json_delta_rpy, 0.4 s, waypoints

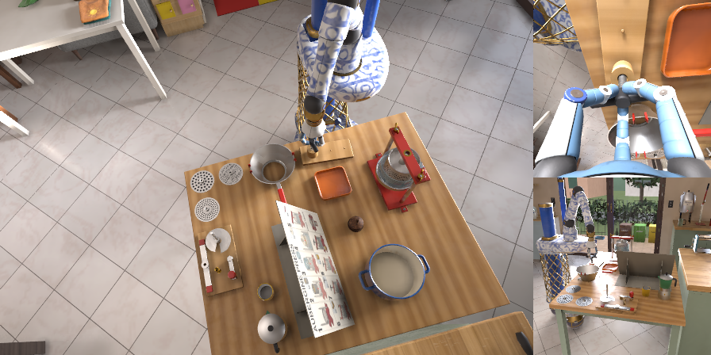R 354 -220 117, -1 0 -100, 80 -60 -1, 16, tips 0 -14 143, 13 1 142, -17 12 146. Base. Camera 1011 -451 1264, -43 1 -90, 24 97 -11

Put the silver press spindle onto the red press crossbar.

{"arm": {"position": {"x": 2.9, "y": 2.6, "z": 64.9}, "rotation": {"roll": 0.1, "pitch": -0.1, "yaw": 0.0}, "grip": 0.01, "thumb": {"thumb_x": 0.0, "thumb_y": 13.0, "thumb_z": -7.0}, "index": {"index_x": -21.0, "index_y": 1.6, "index_z": -10.0}, "middle": {"middle_x": 25.5, "middle_y": -19.5, "middle_z": -19.0}}, "base": {"forward": 0.0, "left": 0.1, "turn_left": 0.0}}
